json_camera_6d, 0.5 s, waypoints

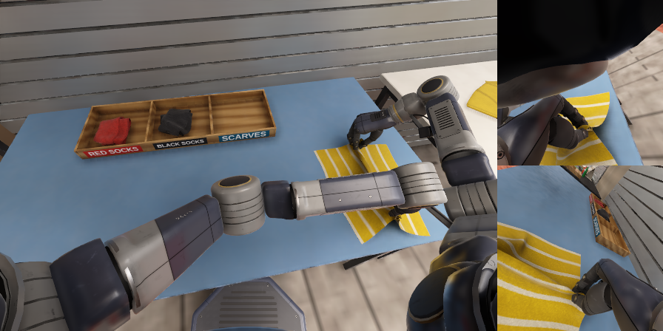R 360 -67 704, 1 57 82, -98 -15 11, 0, tips 16 37 124, 21 49 125, 6 49 125, -12 47 122, -28 49 109. L 383 118 546, 0 57 82, -87 40 -28, 0, tips 14 -37 125, 22 -50 126, 7 -49 127, -13 -47 122, -27 -49 110. Base. Head 0 55. Camera 1377, 0 -57 -82
{"right": {"position": [0.360, -0.067, 0.704], "rotation": [-0.187, 0.811, -0.555, -0.982, -0.151, 0.111], "gripper": 0.000, "thumb": [0.016, 0.037, 0.124], "index": [0.021, 0.049, 0.125], "middle": [0.006, 0.049, 0.125], "ring": [-0.012, 0.047, 0.122], "little": [-0.028, 0.049, 0.109]}, "left": {"position": [0.383, 0.118, 0.546], "rotation": [0.488, 0.718, -0.496, -0.873, 0.400, -0.281], "gripper": 0.000, "thumb": [0.014, -0.037, 0.125], "index": [0.022, -0.050, 0.126], "middle": [0.007, -0.049, 0.127], "ring": [-0.013, -0.047, 0.122], "little": [-0.027, -0.049, 0.110]}, "base": [0.000, 0.000, 0.000], "head": [-0.001, 0.961]}

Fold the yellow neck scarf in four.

{"right": {"position": [0.349, -0.124, 0.622], "rotation": [-0.195, 0.805, -0.560, -0.981, -0.161, 0.110], "gripper": 0.000, "thumb": [0.019, 0.072, 0.107], "index": [0.019, 0.028, 0.115], "middle": [0.005, 0.040, 0.120], "ring": [-0.012, 0.047, 0.122], "little": [-0.028, 0.050, 0.109]}, "left": {"position": [0.368, 0.069, 0.477], "rotation": [0.491, 0.715, -0.498, -0.871, 0.402, -0.281], "gripper": 0.000, "thumb": [0.020, -0.074, 0.106], "index": [0.019, -0.029, 0.115], "middle": [0.005, -0.037, 0.120], "ring": [-0.013, -0.048, 0.122], "little": [-0.027, -0.049, 0.110]}, "base": [0.000, 0.000, 0.000], "head": [0.000, 0.961]}
